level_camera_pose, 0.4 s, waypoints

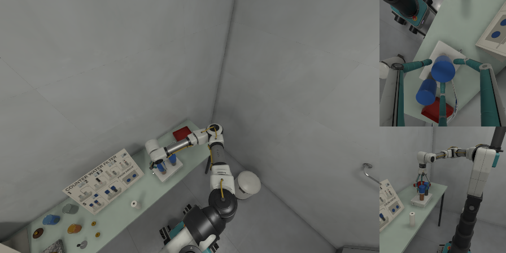R -212 1005 388, 0 100 0, -68 0 73, 66, tips 0 -40 200, 35 20 200, -34 20 199. Base. Camera 1965, 0 80 60, 100 0 0
R447751347500600500432500573066t500500500i500500500m500500500 B500500500

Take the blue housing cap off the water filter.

R447752347500600499461501592055t500506500i495497500m504498501
